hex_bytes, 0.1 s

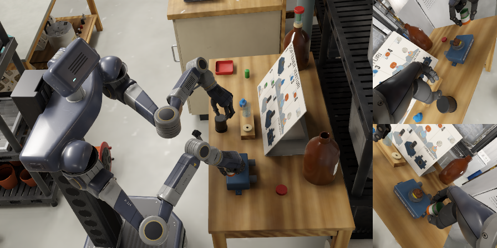R -3 1332 959, 1 100 0, 94 0 33, 27, tips 15 24 124, 24 66 125, 6 67 125, -10 43 56, -22 42 51. L -18 1324 1241, 0 100 0, -81 0 59, 27, tips 15 -26 125, 24 -68 125, 6 -68 125, -10 -40 66, -22 -39 60. Base. Camera 1462, -9 74 67, 99 13 0

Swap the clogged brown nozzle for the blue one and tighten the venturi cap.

75877D87A7F77FF826E008008008008008008008008008008008008008008008008AC747800800800800B84800800800800800800800800800800800800800800800800800800
